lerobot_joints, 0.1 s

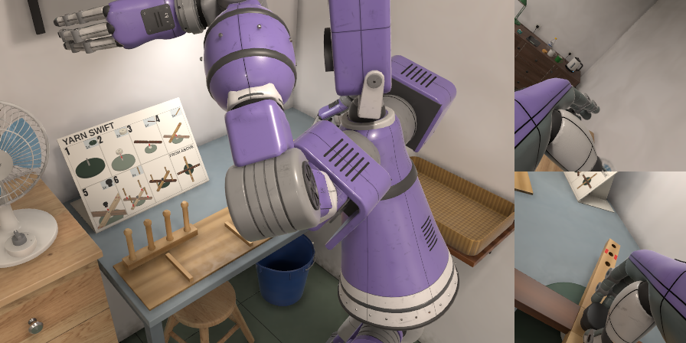R joints 29 53 15 50 78 -78 -74, 395 -577 98, 0 0 -100, 86 51 0, 32, tips 15 23 124, 24 69 125, 6 71 125, -10 40 66. L joints 42 124 32 119 80 -88 148, 335 359 785, 98 -7 -20, -6 -100 6, 96, tips 15 12 123, 21 -106 124, 4 -106 125, -13 -107 122. Torso joints 512. Base. Camera -284 824 1014, 47 -67 -57, -82 -58 0
{"right_j1.pos": 29.2, "right_j2.pos": 53.2, "right_j3.pos": 15.4, "right_j4.pos": 50.5, "right_j5.pos": 77.9, "right_j6.pos": -77.7, "right_j7.pos": -74.3, "right_grip.pos": 34, "right_thumb_x.pos": 15.0, "right_thumb_y.pos": 23.0, "right_thumb_z.pos": 124.2, "right_index_x.pos": 23.7, "right_index_y.pos": 69.3, "right_index_z.pos": 125.5, "right_middle_x.pos": 6.3, "right_middle_y.pos": 71.2, "right_middle_z.pos": 124.9, "right_ring_x.pos": -9.7, "right_ring_y.pos": 40.0, "right_ring_z.pos": 65.5, "left_j1.pos": 41.8, "left_j2.pos": 124.3, "left_j3.pos": 32.4, "left_j4.pos": 118.9, "left_j5.pos": 79.8, "left_j6.pos": -87.9, "left_j7.pos": 148.2, "left_grip.pos": 100, "left_thumb_x.pos": 15.0, "left_thumb_y.pos": 12.0, "left_thumb_z.pos": 123.1, "left_index_x.pos": 21.1, "left_index_y.pos": -105.6, "left_index_z.pos": 124.2, "left_middle_x.pos": 4.0, "left_middle_y.pos": -106.2, "left_middle_z.pos": 125.3, "left_ring_x.pos": -12.6, "left_ring_y.pos": -106.9, "left_ring_z.pos": 121.5, "t1.pos": 512.0, "forward.pos": 0.0, "left.pos": 0.0, "turn_left.pos": 0.0}

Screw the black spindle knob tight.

{"right_j1.pos": 24.5, "right_j2.pos": 52.5, "right_j3.pos": 18.2, "right_j4.pos": 55.9, "right_j5.pos": 76.6, "right_j6.pos": -74.1, "right_j7.pos": -66.3, "right_grip.pos": 26, "right_thumb_x.pos": 15.0, "right_thumb_y.pos": 27.0, "right_thumb_z.pos": 124.3, "right_index_x.pos": 23.7, "right_index_y.pos": 64.4, "right_index_z.pos": 125.5, "right_middle_x.pos": 6.3, "right_middle_y.pos": 67.1, "right_middle_z.pos": 124.9, "right_ring_x.pos": -9.7, "right_ring_y.pos": 40.3, "right_ring_z.pos": 64.9, "left_j1.pos": 41.7, "left_j2.pos": 124.3, "left_j3.pos": 32.4, "left_j4.pos": 118.9, "left_j5.pos": 79.8, "left_j6.pos": -87.9, "left_j7.pos": 148.2, "left_grip.pos": 100, "left_thumb_x.pos": 15.0, "left_thumb_y.pos": 12.0, "left_thumb_z.pos": 123.1, "left_index_x.pos": 21.1, "left_index_y.pos": -105.6, "left_index_z.pos": 124.2, "left_middle_x.pos": 4.0, "left_middle_y.pos": -106.2, "left_middle_z.pos": 125.3, "left_ring_x.pos": -12.6, "left_ring_y.pos": -106.9, "left_ring_z.pos": 121.5, "t1.pos": 512.0, "forward.pos": -0.1, "left.pos": 0.0, "turn_left.pos": 0.0}
